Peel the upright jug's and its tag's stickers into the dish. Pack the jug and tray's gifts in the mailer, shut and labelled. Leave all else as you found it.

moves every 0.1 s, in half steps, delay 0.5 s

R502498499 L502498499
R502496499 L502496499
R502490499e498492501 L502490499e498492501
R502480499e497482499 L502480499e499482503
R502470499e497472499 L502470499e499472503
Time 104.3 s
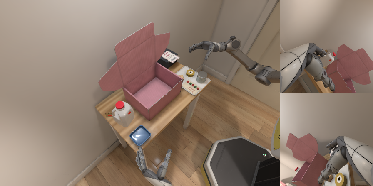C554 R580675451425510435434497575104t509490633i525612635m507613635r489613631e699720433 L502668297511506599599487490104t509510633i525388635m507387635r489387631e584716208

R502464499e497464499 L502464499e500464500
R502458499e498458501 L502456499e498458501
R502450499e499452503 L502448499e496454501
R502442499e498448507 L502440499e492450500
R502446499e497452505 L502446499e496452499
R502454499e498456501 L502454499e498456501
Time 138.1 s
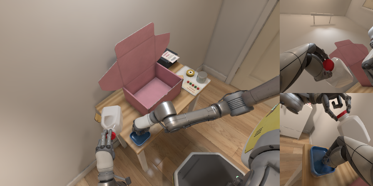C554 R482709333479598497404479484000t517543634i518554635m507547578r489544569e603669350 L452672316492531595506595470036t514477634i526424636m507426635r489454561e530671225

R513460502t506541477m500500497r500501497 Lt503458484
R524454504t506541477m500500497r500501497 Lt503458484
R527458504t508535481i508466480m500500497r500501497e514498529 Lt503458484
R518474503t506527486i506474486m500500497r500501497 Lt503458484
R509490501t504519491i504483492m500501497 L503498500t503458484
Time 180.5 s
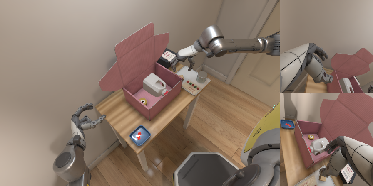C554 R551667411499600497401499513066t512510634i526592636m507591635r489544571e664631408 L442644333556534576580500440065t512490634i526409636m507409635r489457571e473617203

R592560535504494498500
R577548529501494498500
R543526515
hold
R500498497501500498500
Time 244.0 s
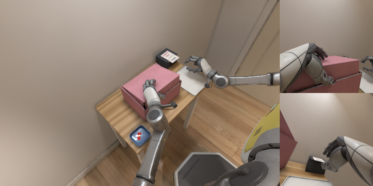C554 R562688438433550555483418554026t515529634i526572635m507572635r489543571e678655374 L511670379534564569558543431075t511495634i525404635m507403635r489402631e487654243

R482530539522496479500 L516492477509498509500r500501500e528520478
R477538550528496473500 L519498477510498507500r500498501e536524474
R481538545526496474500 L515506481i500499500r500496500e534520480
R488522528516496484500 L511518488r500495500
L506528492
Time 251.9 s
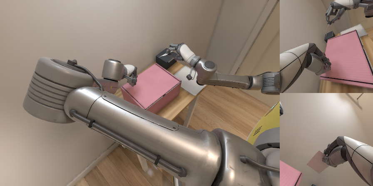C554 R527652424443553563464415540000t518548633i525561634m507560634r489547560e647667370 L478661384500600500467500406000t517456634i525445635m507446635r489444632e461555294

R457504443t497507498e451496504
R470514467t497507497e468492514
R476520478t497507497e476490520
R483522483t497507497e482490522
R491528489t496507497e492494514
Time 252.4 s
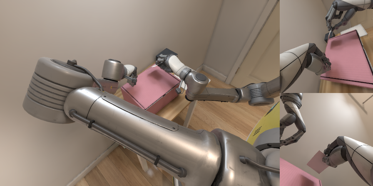C554 R511651401446557562463418543000t518548632i525561634m507560634r489547560e629672360 L477661384500600500467500406000t517456634i525445635m507446635r489444631e461555294

R500532493t496507497e502500504
R506534492t496507497e508502499
R512534489t496507498e511502495
R515532486t496507498e515506486
R516532484t496507497e516508477 L511502508
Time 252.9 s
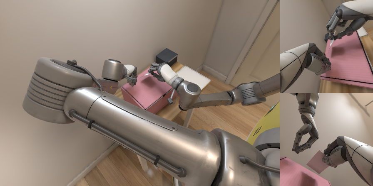C554 R503655393447557562463418543000t518548633i525561634m507560634r489547560e624670364 L477661384500600500467500406000t517456634i525445635m507446635r489444631e461556293

R514532483t496507497 L533512526
R516532484t496507497i499495498 L555522543
R515532486t496507497 L565528553
R514526488t496507497 L565528553
R510514492t496507497 L563528549
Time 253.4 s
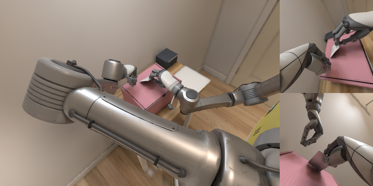C554 R505664391447557562463418544000t518548633i525561634m507560634r489547560e628671361 L478661384500600500467500406000t517456634i525445635m507446635r489444631e461556294

R505502496t496508497 L552530541
Rt496508498 L530534523
Rt496508498 L511532508
Rt496508497 L501526498
Rt496508497 L502518497
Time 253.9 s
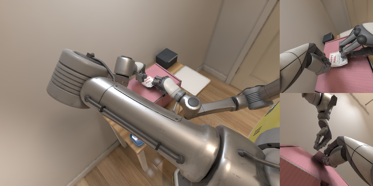C554 R508672387447557562463418544000t518547633i525561634m507560634r489547560e631672358 L491668396500600500467500406000t517456634i525445635m507446635r489444632e468562308

Rt496508497 L502514497
Rt496508497 L502510497t500496499i499503499
Rt496508497m500495498 L501508498t501491497i499505498m500501499
Rt496508497 Lt501489497i499506498m500502499
Rt496508497 Lt501489497
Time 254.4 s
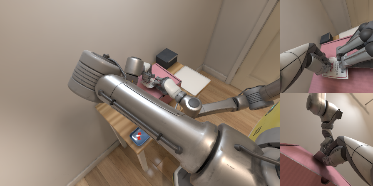C554 R508672387447558562463418544000t518548633i525561634m507560634r489547560e631672358 L496676400500600500467500406000t517456634i525445635m507446635r489444632e470569312

Rt496508497 Lt501490497
Rt498505498i500498499m499497498 Lt501490496
Rt500501500i500499500m500499500 Lt501490496
Rt500499500i500501500m500501500 Lt501490496
Lt501490497
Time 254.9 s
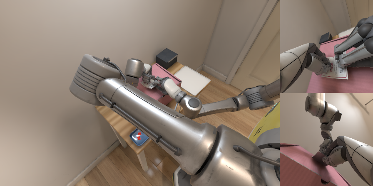C554 R508672387447557562462418544000t518547633i525560634m507560635r489547560e631672358 L497677400500600501467500406000t518456634i525447635m507447634r489444632e470571312

Rt500499500i500502500m500501500 Lt501490497
Rt500499500m500502500 Lt501490497
Rt499495500i500504500m500504500 Lt501490496
Rt498486500i500509501m500508500r500498504 Lt501490496
Rt497483500i500510501m500508501r500499505 Lt501490496
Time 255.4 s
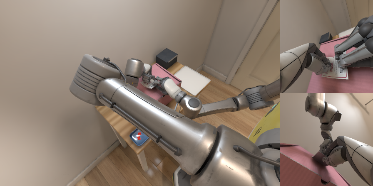C554 R508672387447557562463418544000t518546634i525561634m507561635r489547560e631672358 L497677400500600501467500406000t518456634i525447635m507447634r489444632e470571312

Rt497483500r500499506 Lt501490497
Rt498488499i500502500r500499506 Lt501490497
Rr500499505 Lt501490497
Rt499497500i500498500r500498504 Lt501490497
Rt500499500 Lt501490497
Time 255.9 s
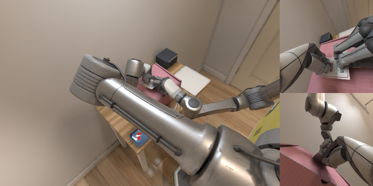C554 R508672387447558562463418544013t517538634i525568635m507567635r489546562e631672358 L497677400500600501467500406000t518456634i525447635m507447634r489444632e470571312

Rt500501501r500499502 Lt501490496
Rt500503501r500500501 Lt501490496
Rt501504501 Lt501490496
Rt501504500 Lt501490497
Rt501504500 Lt501490497
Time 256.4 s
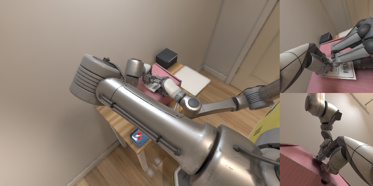C554 R508672387447557562463418543031t514524633i525571635m507570636r489544570e631672358 L497677400500600500467500406000t518456634i525447635m507447634r489444632e470570312

Rt501503500 Lt501490497
Rt501503500 Lt501490496
R502498497 Lt501490496
R505498493t500502500 Lt501490496
R506498492 Lt501490497
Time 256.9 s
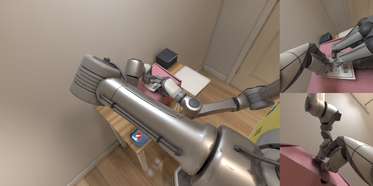C554 R509672387447557562463418544027t515528634i525571635m507570636r489543571e631672358 L497677400500600500467500406000t518456634i525447635m507447634r489444632e470571312

R508498489 Lt501490497
R509496487 Lt501490497
R511496484 Lt501490497
R515494481 Lt501490497
R517494480t500500499 Lt501490496
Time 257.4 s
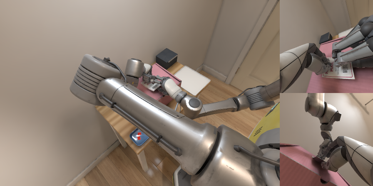C554 R509672387447557562463418544023t515531634i525571635m507570636r489543571e632672358 L497677400500600500467500406000t518456634i525447635m507447634r489444632e470571312

R517496483t500499500 Lt501490496
R517498480 Lt501490496
R519496477 Lt501490497
R518496481 Lt501490497
R510498490 Lt501490497
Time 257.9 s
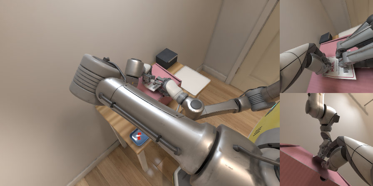C554 R511671384447557562463418544022t515532634i525571635m507571636r489543571e634673355 L497676400500600500467500406000t518455634i525447635m507447634r489444632e470571312

Lt501490496
Lt501490496
Lt501490496
Lt501490497
Lt501490497
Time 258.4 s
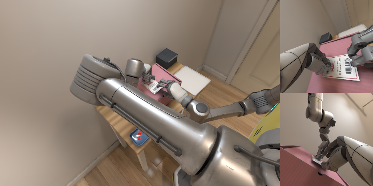C554 R516671379447557562463418544023t515531634i525571635m507571636r489543571e637674353 L497677400500600501467500406000t518455634i525447635m507447634r489444632e470571312

R502500501 Lt501490497
Lt501490496
Lt501490496
Lt501490496
Lt501490497
